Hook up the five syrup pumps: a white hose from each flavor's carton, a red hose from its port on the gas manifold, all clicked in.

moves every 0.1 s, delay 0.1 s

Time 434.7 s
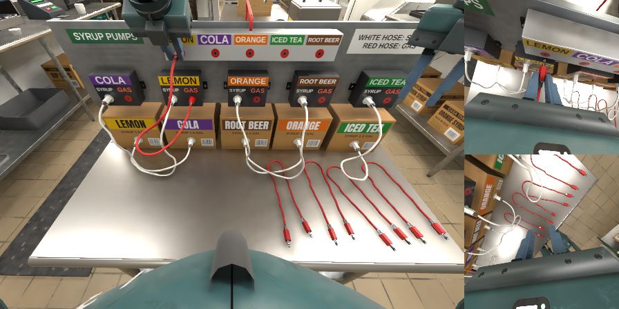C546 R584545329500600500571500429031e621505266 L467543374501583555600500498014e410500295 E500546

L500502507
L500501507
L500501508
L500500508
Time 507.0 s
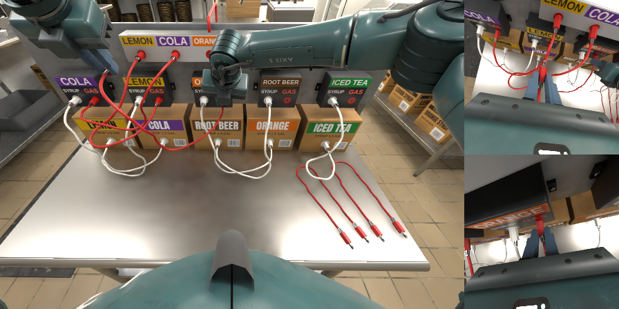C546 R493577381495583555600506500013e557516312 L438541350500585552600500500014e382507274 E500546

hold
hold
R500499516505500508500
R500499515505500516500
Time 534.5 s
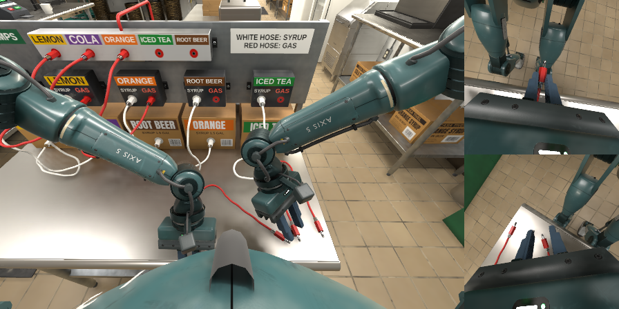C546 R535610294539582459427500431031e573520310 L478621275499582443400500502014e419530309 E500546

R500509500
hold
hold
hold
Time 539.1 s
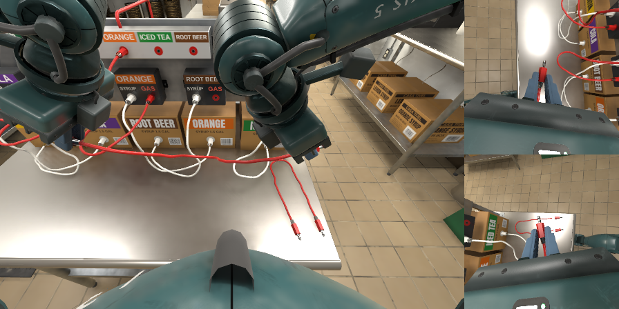C546 R532558313552581527534510407014e574486291 L435550310447583517531500595014e396491276 E500546

R459502542507466505500e495508509 L490475537500537500500e475516482
R456505544506465506500e501517514 L492478537500536500500e478518485
R455507545505465507500 L493481537500535501500e480519488
R458509546505467507500 L494485536500533501500e484518491
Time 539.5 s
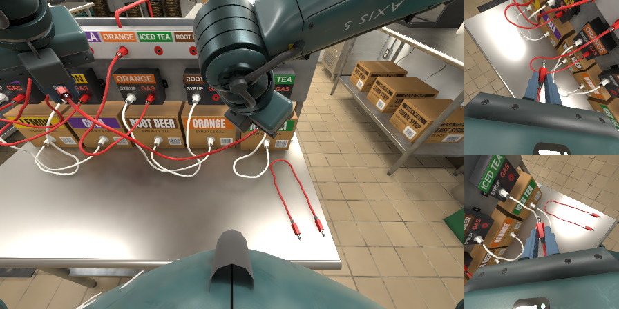C546 R511559334520579557578523442014e572492297 L430539329467583545580499560014e383500267 E500546

R460511548504468507500 L496488535499532500500e487519496
R464513548502471507500 L500493532499529500500e491517501
R469514549501474506500 L503498530500527500500
R476515548500478504500 L506504526501522501500
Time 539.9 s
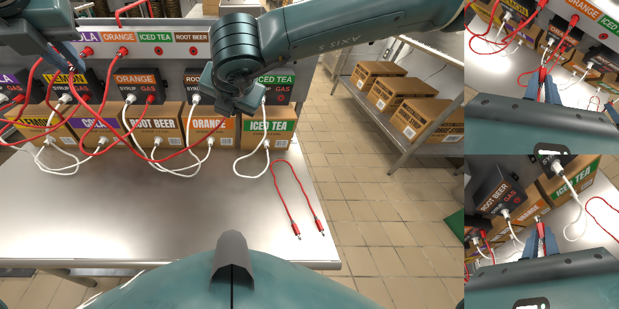C546 R497563352490577562592531477014e574500302 L429536341487584553597499525014e380506266 E500546

R481515544500482503500 L507508521500518501500
R488513533500488502500 L507508514500512500500
R494509521500493501500 L505506508500507500500
R497505510 L503503503
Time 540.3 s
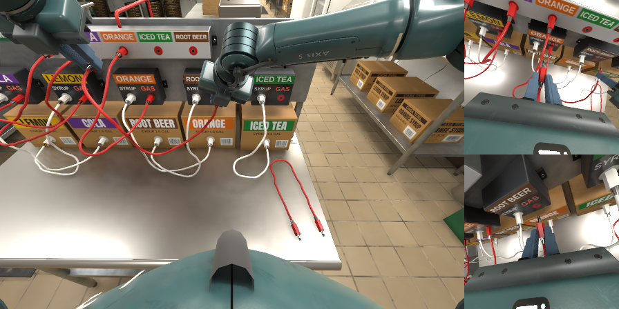C546 R490568368473577558594534499014e573511307 L432538349499583555600500502014e379509268 E500546

hold
hold
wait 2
R499503502
R498506505499500500500
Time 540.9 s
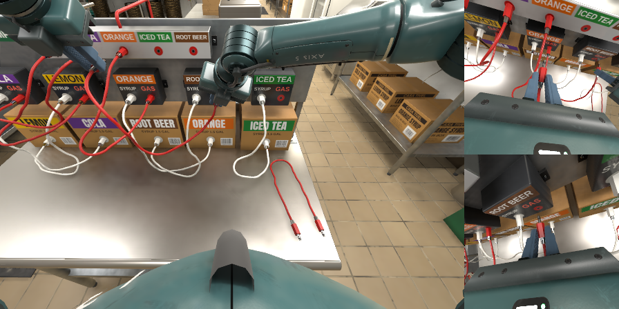C546 R489569370472577558594534500014e572513308 L432539350500583555600500500014e379510269 E500546

R497509509499499500500
R497509511499499500500
R498508510
R499504508
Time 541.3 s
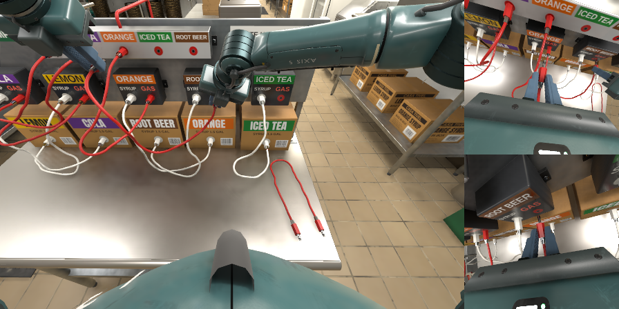C546 R488573374472577557594534500014e569516310 L432539350500583555600500500014e379510269 E500546

R500502507
R500502507
R500501508
R500499508
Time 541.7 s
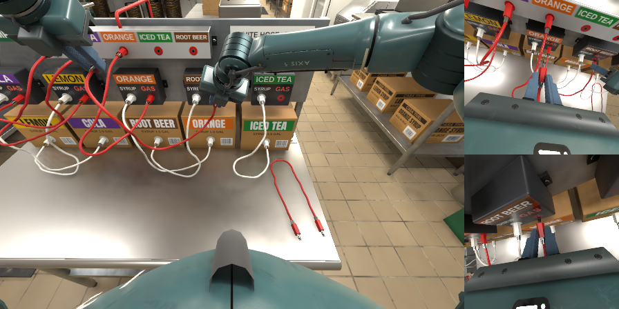C546 R488574377472577557594534501014e568518310 L432539350500583555600500500014e379510269 E500546

R501499506
hold
hold
R501499507502501500500
R501499509
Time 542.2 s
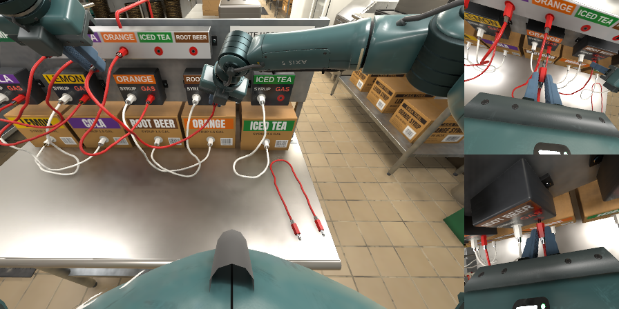C546 R488574378472578556594534500014e567518311 L432539350500583555600500500014e379510269 E500546

R501499513
R501499514503501501500
R501499516
R502499518504501502500
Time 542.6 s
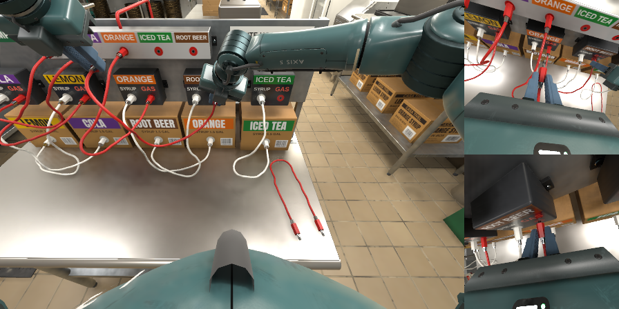C546 R488574380472578556594534500014e566519312 L432539350500583555600500500014e379510270 E500546

R502499518504501508500
R502499518504501515500
R502499517503501519500
R502499514503502517500
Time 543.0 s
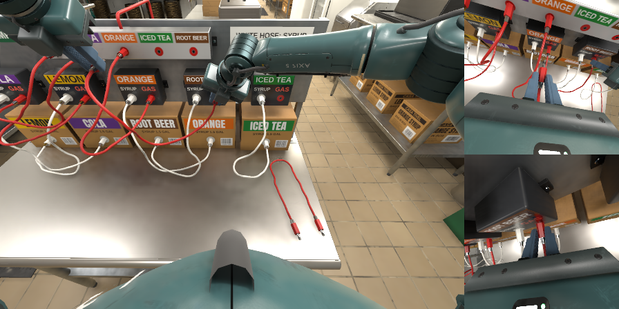C546 R488574381461573556588547500014e573523312 L432539350500583555600500500014e379510270 E500546

R502499514503502504500
R502499514503502490500
R502498514503502483500
R501498514503501483500e472486501
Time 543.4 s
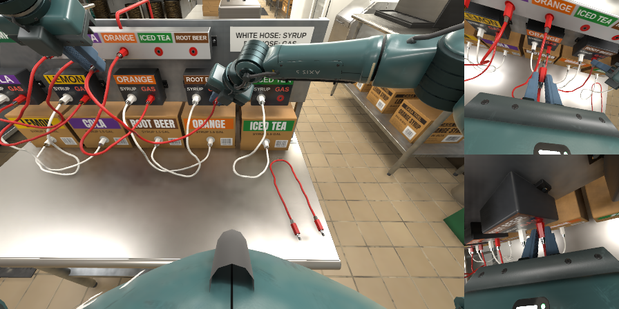C546 R488574381462573556589546500014e570521312 L432539350500583555600500500014e379510270 E500546

R501498514504501489500
hold
hold
R501499514504501508500
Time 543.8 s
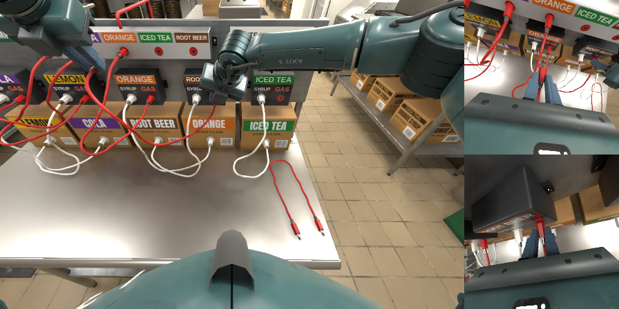C546 R488574381472578556594534500014e566519312 L432539350500583555600500500014e379510270 E500546

R502499514504502516500
R502499514504502519500
R502499514503502517500
R502499514503502504500
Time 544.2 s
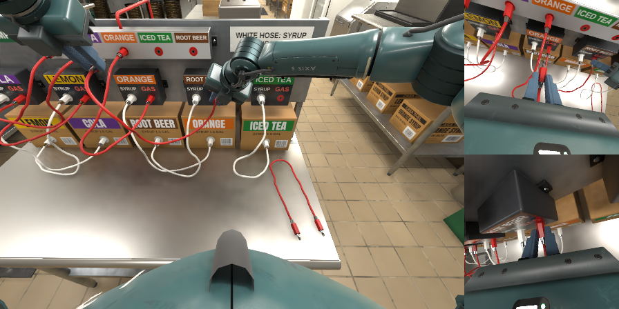C546 R488574381457570556585552500014e575523311 L432539350500583556600500500014e379510270 E500546

R502499514503502490500
R502499514503502483500
R501499514503501483500
R501499509502501489500
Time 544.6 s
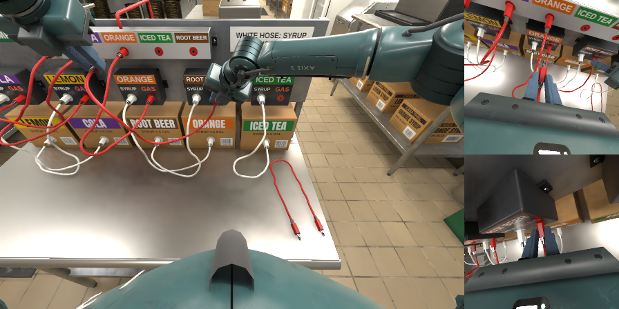C546 R488574381465575556590543500014e570521312 L432539350500583555600500500014e379510270 E500546

R501499504
R501500501501500500500
R501500499
R501500498
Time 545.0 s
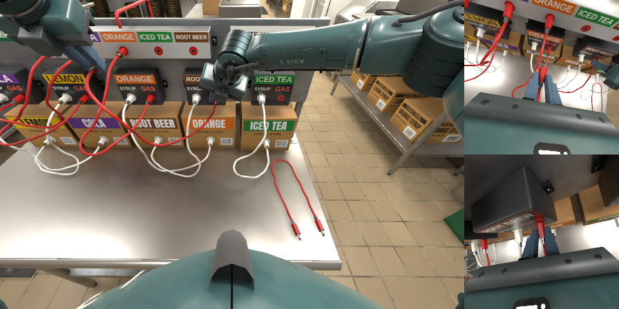C546 R488574381472578556594534500014e567518311 L432539350500583555600500500014e379510269 E500546

hold
hold
R501500498500500500516 L506499500
L514498502
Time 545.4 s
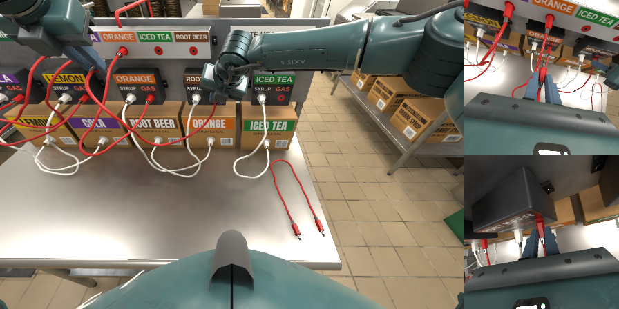C546 R488574380472578556594534500020e567518311 L433539350500583555600500500014e380509270 E500546

L526496505
R500499500 L533494508500501499500e520483518
R501496497 L531494507
R504490492 L524496504
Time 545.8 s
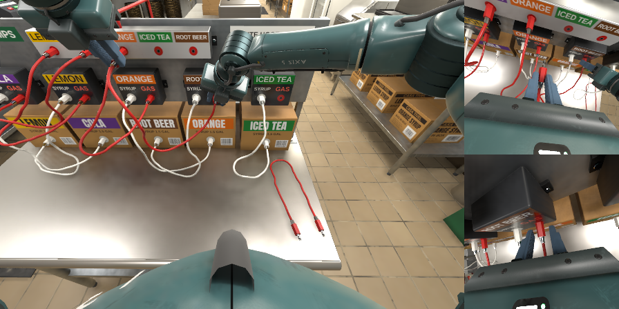C546 R488574379472577556594534500030e567518310 L445537353501584555600500500014e387504276 E500546

R510481485500501499500 L518497503
R518475480498502499500 L516497504
R531478477495504498500 L521496505
R544485477493507496500e531482484 L526496505
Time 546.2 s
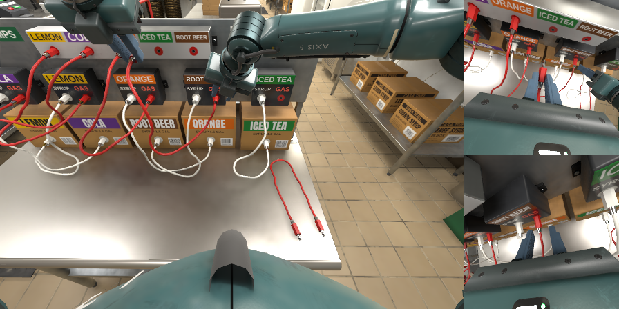C546 R497565372475580555594533496030e576511307 L454536355501583555600499500014e393501281 E500546

R553488477491509495500e534484481 L522497504
R555490477490510496500e534489481 L515497503
R549492479490509496500e530492482 L517497504
R542493482491508497500 L523497505
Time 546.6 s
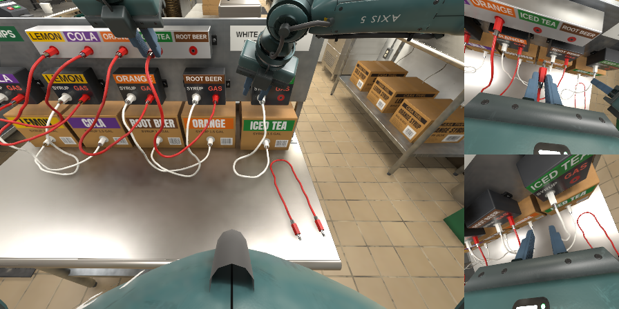C546 R519559362487587547595525479030e591505298 L463534356501583555600499500014e400497285 E500546

R530496487493506498500 L523497505
R520497492495504499500 L519496504
R514497494497503499500 L515498505
R515497493497503499500 L514500508e514495506
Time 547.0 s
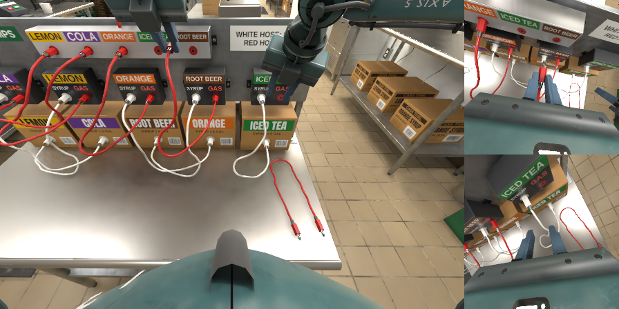C546 R529558357491591541593522471030e597505294 L471533358501583555600499500014e407495289 E500546

R524495489495505499500 L513505517
R534493485493507498500 L512509525
R538492483491508498500 L507511524
R536492482491508499500 L503507516
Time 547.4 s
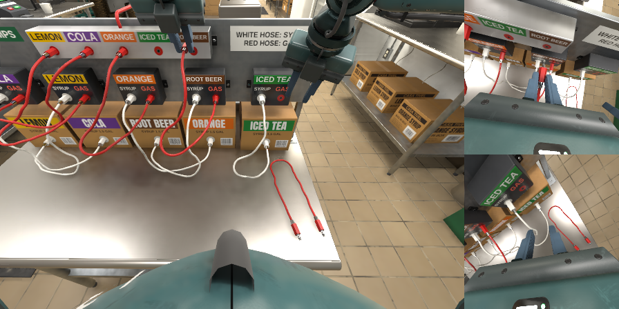C546 R542555351497595532590517461030e604505289 L476536367501584555600499500014e414496294 E500546

R528493485494507499500 L500503507
R519496490496504499500e509498490
R514497494496503500500e506498492
R515497493496504500500
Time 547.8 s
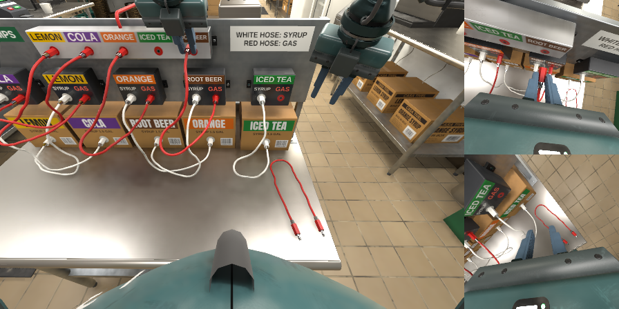C546 R552553346499597525587513453030e609505284 L476537369501583555600499500014e414497295 E500546

R523494488495506500500
R533491482493508500500
R543489477490510500500 L500500500
R548488475489512501500
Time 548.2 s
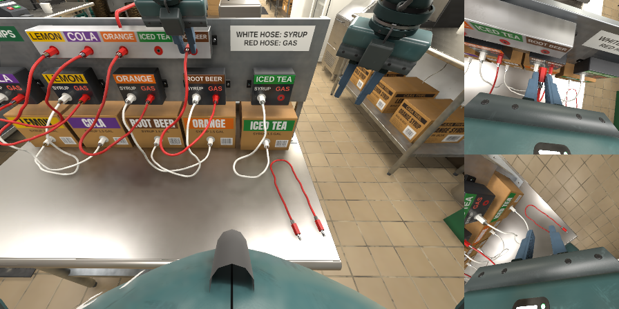C546 R566549339501599515581508442030e616507277 L476537369501583555600499500014e414497295 E500546

R545488476490511501500e517505478
R536490480491509501500e512503482
R525493486493507501500 L500500500
R515496491496504501500
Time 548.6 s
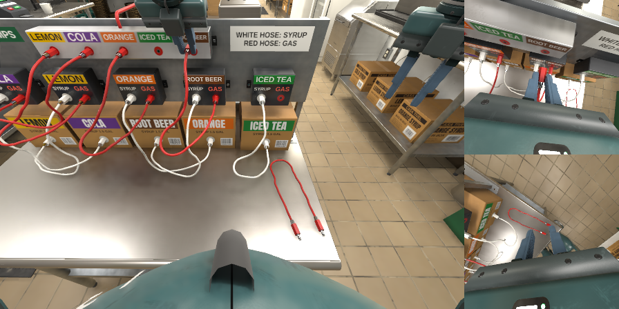C546 R582545331500600501572501430030e622509269 L476537369501583555600499500014e414497295 E500546

R507498496498502500500
hold
hold
hold
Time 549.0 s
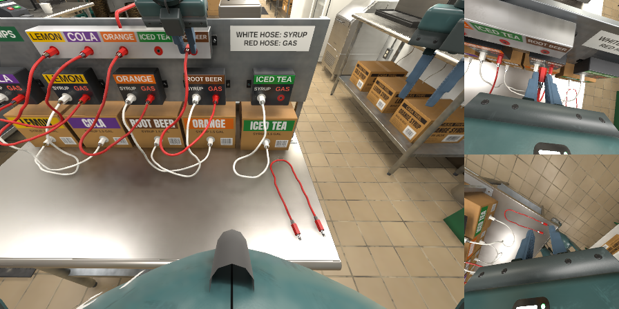C546 R584545329500600500571500429030e623509268 L476537369501583555600499500014e415497295 E500546

L500503502
L500507505499500500500
L500510509
L500510512499501500500
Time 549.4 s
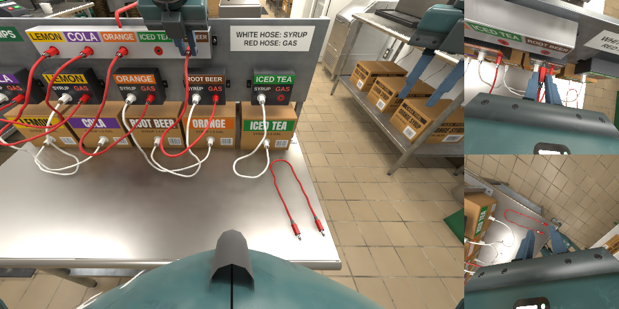C546 R584545329500600500571500429030e622509268 L476540371501584554600499500014e415499296 E500546

L499508511
L499505509
L500502507
L500501507
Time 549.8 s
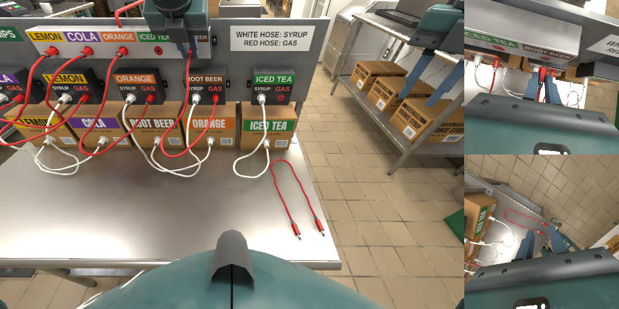C546 R584545329500600500571500429030e622509268 L476542375501584554600499499014e417501298 E500546

L500501508
L500500507501500500500
L500500506
hold
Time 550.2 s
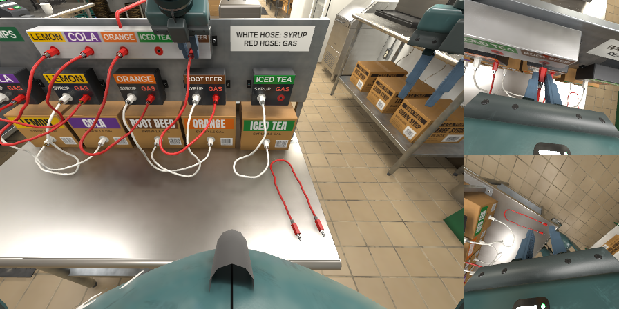C546 R584545330500600500571500429030e623509269 L476542378501584554600500499014e418501300 E500546

hold
L500500507
L500499510
L500499512502500500500
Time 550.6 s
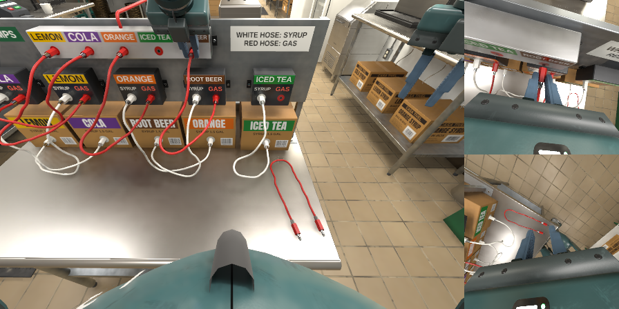C546 R584545329500600500571500429030e623509269 L476542378501584554600500499014e419501300 E500546

L500499513503500500500
L500499516
L500499518504500498500
L500499518505500491500
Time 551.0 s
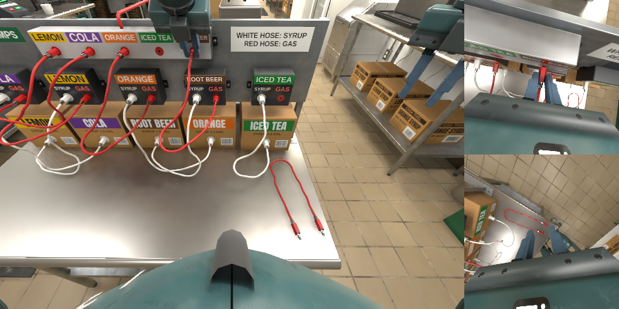C546 R584544330500600500571500429030e623510269 L476542380500585552600500499014e420502302 E500546

L499499517505500484500
L499499515504500481500
L500499512504499483500
L500499512504499496500
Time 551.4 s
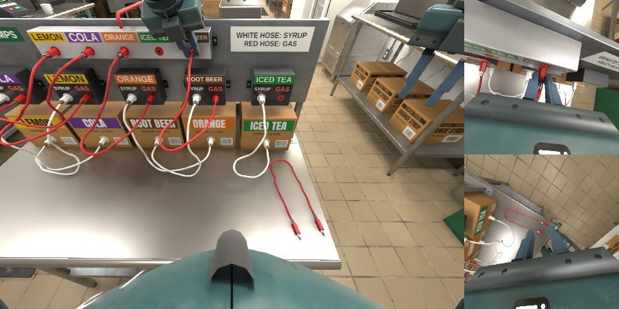C546 R584544330500600500571500429030e623510269 L476542381518583553598479499014e414506301 E500546

L500499512504499510500
L500499512504499517500e524486503
L500498512503500517500e525487503
L500498512503500510500
